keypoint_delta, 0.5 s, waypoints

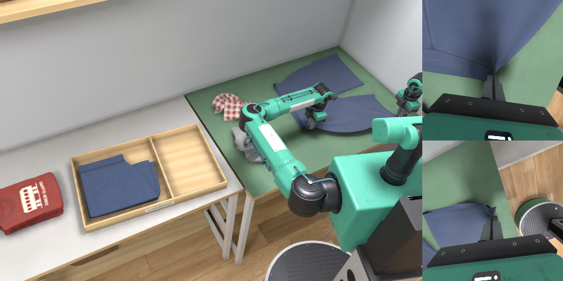R 926 1300 1270, 0 100 1, 27 1 -96, 3. L 507 1337 1227, 1 100 -1, 33 -1 -94, 3. Base. Camera 2166, 2 76 64, 100 -3 0

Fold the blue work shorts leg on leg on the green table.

R490435523500500504502500496 L496466511499500505502500496 B500500500
